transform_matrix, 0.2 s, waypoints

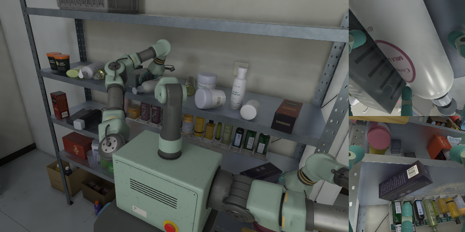R 329 -356 1146, 29 25 -92, 22 92 32, 118, tips 0 -67 147, 58 33 147, -58 34 147. L 580 411 1396, 21 40 -89, -24 -86 -45, 113, tips 0 64 146, 56 -32 146, -56 -32 146. Base. Camera -424 -222 1766, 81 39 -44, 45 -89 5
right matrix: -0.932 0.217 0.292 0.329 0.293 0.923 0.250 -0.356 -0.215 0.318 -0.923 1.146; gripper: 0.118; thumb: 0.000 -0.067 0.147; index: 0.058 0.033 0.147; middle: -0.058 0.034 0.147
left matrix: 0.948 -0.243 0.206 0.580 -0.309 -0.861 0.405 0.411 0.079 -0.447 -0.891 1.396; gripper: 0.113; thumb: 0.000 0.064 0.146; index: 0.056 -0.032 0.146; middle: -0.056 -0.032 0.146
base: 0.000 0.000 0.000

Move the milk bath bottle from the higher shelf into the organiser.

right matrix: -0.931 0.217 0.292 0.329 0.293 0.923 0.249 -0.356 -0.216 0.318 -0.923 1.146; index: 0.059 0.034 0.146; middle: -0.059 0.034 0.146
left matrix: 0.941 -0.250 0.228 0.577 -0.319 -0.881 0.350 0.415 0.114 -0.402 -0.909 1.393; thumb: 0.000 0.064 0.147
